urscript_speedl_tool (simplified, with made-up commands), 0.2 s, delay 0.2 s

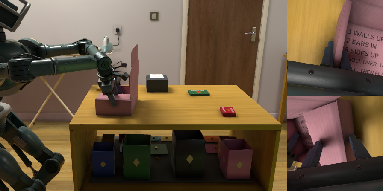R -127 405 1281, 19 88 43, -6 45 -89, 60. L -100 458 1505, 53 85 -4, -9 1 -100, 9. Base. Camera 483, 0 29 96, 100 0 0

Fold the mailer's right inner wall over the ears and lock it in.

right: speedl(in_tool([0.001, 0.012, 0.028, -0.44, 0.26, -0.06]), a=5)
right: rq_move(138)
left: speedl(in_tool([0.000, 0.000, 0.000, 0.00, 0.00, 0.00]), a=5)
left: rq_move(238)
set_base([0.000, 0.000, 0.00])
